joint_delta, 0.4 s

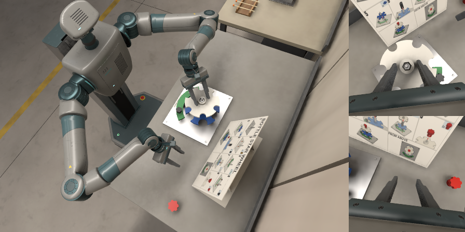R joints 88 52 -85 121 -111 80 60, 623 -236 118, 42 8 -90, 18 -98 0, 58. L joints 82 35 -70 123 -109 91 53, 588 85 166, 39 -22 -89, -50 -86 -1, 62. Torso joints 644. Base. Camera 834 -398 1204, -29 30 -91, 87 49 -12

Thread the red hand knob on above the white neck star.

R496514503466524498481514 L527496517493534518500500 B500500500
